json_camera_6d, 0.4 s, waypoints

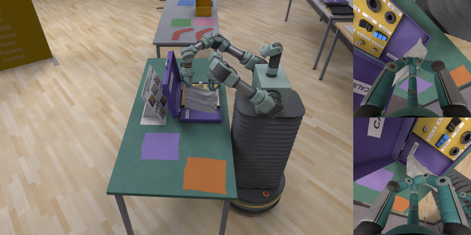R 77 -226 1878, 3 76 65, 100 2 -8, 0, tips 0 0 146, 11 7 138, -3 8 148. L 256 -199 1884, 3 75 66, 90 27 -35, 0, tips 0 9 146, 6 -2 148, -8 -3 146. Base. Camera 1354, -4 -75 -66
{"right": {"position": [0.077, -0.226, 1.878], "rotation": [0.076, -0.655, 0.752, 0.997, 0.024, -0.080], "gripper": 0.000, "thumb": [0.000, 0.000, 0.146], "index": [0.011, 0.007, 0.138], "middle": [-0.003, 0.008, 0.148]}, "left": {"position": [0.256, -0.199, 1.884], "rotation": [0.443, -0.599, 0.667, 0.896, 0.270, -0.352], "gripper": 0.000, "thumb": [0.000, 0.009, 0.146], "index": [0.006, -0.002, 0.148], "middle": [-0.008, -0.003, 0.146]}, "base": [0.000, 0.000, 0.000]}

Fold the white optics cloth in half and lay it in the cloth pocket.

{"right": {"position": [0.079, -0.248, 1.906], "rotation": [0.075, -0.657, 0.750, 0.997, 0.023, -0.080], "gripper": 0.029, "thumb": [0.000, 0.028, 0.123], "index": [-0.002, -0.001, 0.131], "middle": [0.032, -0.019, 0.111]}, "left": {"position": [0.258, -0.221, 1.912], "rotation": [0.423, -0.603, 0.676, 0.905, 0.256, -0.338], "gripper": 0.040, "thumb": [0.000, -0.018, 0.126], "index": [-0.030, 0.018, 0.111], "middle": [0.027, 0.016, 0.114]}, "base": [0.000, 0.000, 0.000]}
